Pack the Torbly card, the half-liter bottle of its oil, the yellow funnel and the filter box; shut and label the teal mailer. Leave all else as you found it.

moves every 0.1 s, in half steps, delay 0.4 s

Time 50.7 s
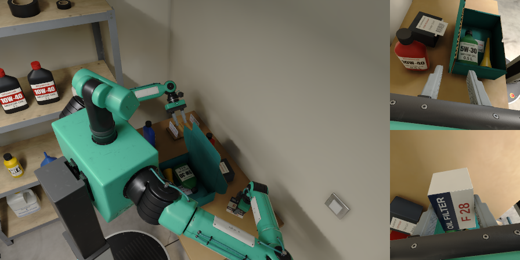C546 R572809421481596518450507414055e578722325 L508789538537564433413500451040e401758536

R402502550499526505500e512540565
R409506558498526504500
R410512564498526504500
R414518567499524505500
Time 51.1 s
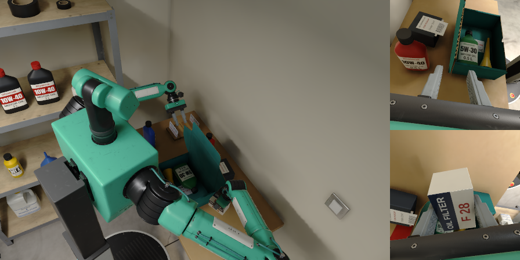C546 R550807427484596523434506426055e579726328 L508789539537564433413500451040e401758536

R417526567499524505500
R421532567498524504500
R437534555498518501500e479554581
R451532539498512501500
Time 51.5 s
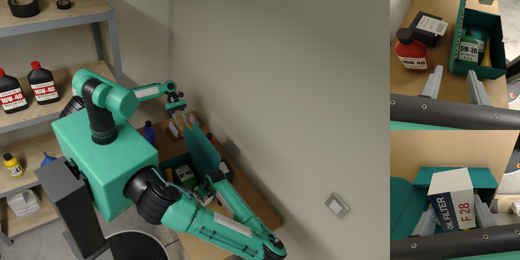C546 R532810440485596524421503439055e579738345 L508789539537564433413500451040e401758536

R474520518501506502500
hold
R501498497
R501498497500500500500
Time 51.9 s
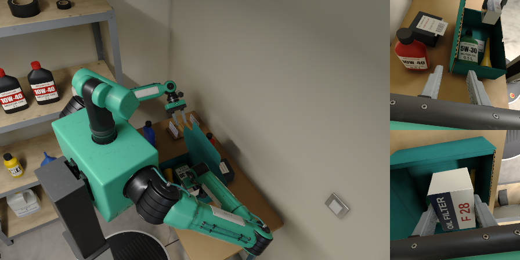C546 R519817452486596524413500450055e575750361 L508789539537564433413500451040e401758536

R500504500
R498536501
R499570498
R501586497
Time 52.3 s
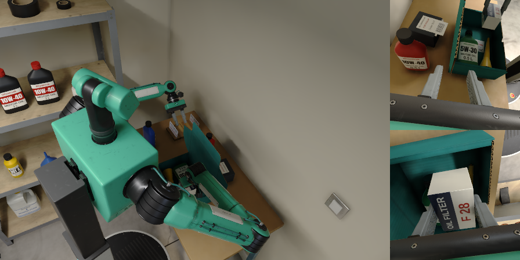C546 R518818453486596524413500451055e574751362 L508789539538564433413500451040e401758536

R501582497
R499572498
R499560498502502499512e486518508
R499536498e493510507
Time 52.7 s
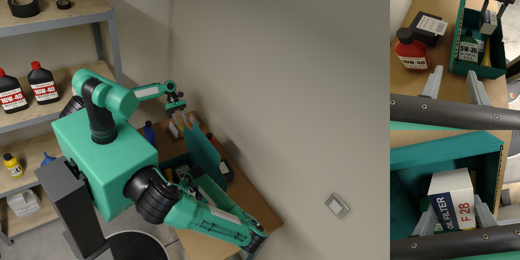C546 R518830453486596524413500451055e571756362 L508789539538564433413500451040e401758536

R499512498500500500500
hold
hold
hold
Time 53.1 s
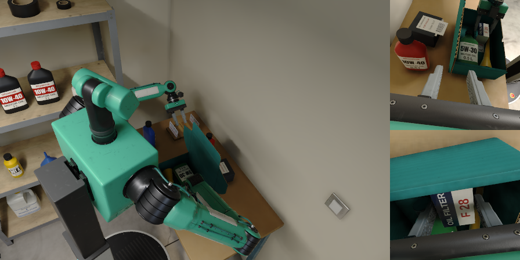C546 R518843453487596525413500451068e568760363 L508789539538564433413500451040e401758536

hold
hold
R500498496
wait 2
R499498498
hold
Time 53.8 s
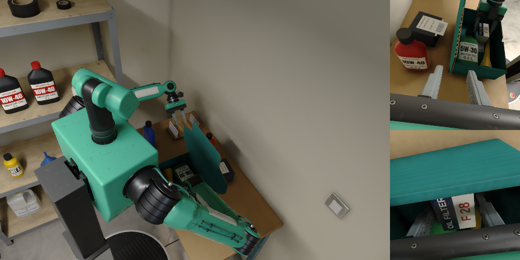C546 R518843453486596524413500451067e568760363 L508789539538564433413500451040e401758536

R499492498
R499462498
R501430497
R505406492503496505500
R511400487507494512473
R521402478514490519500
